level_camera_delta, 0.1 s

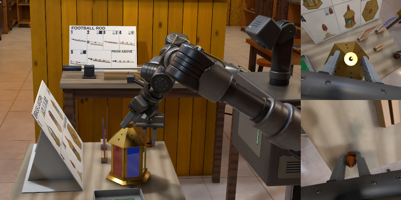R 14 723 1854, 0 100 0, -100 0 5, 26. L -55 537 1565, -51 80 32, 52 0 85, 52. Camera 1559, 1 28 96, 100 -3 0

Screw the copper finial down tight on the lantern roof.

R500498500500500500474 L501498500
